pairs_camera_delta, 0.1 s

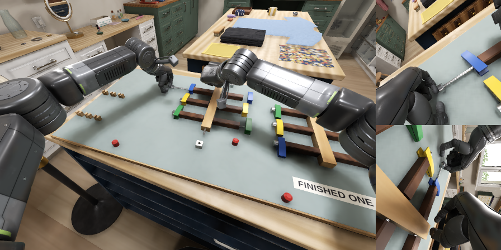R 109 -164 623, 36 4 93, -88 -33 35, 4, tips 15 33 124, 16 60 126, 6 44 74, -10 40 66, -21 39 60. L -87 -154 674, 7 70 71, -31 69 -66, 8, tips 18 -31 107, 18 -64 108, 7 -43 74, -10 -40 66, -22 -39 59. Base. Camera 391, -2 -70 -72

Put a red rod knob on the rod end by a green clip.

R: position x=+0 y=+0 z=+0 grip=-1 thumb thumb_x=+0 thumb_y=+0 thumb_z=+0 index index_x=+0 index_y=+0 index_z=+0 middle middle_x=+0 middle_y=+0 middle_z=+0 ring ring_x=+0 ring_y=+0 ring_z=+1 little little_x=+0 little_y=+0 little_z=+1 | L: position x=+28 y=+6 z=-6 grip=+1 thumb thumb_x=+0 thumb_y=+0 thumb_z=+0 index index_x=+0 index_y=+0 index_z=+0 middle middle_x=+0 middle_y=+0 middle_z=+0 ring ring_x=+0 ring_y=+0 ring_z=-1 little little_x=+0 little_y=+0 little_z=+0 | base forward=+0 left=+0 turn_left=+0.0
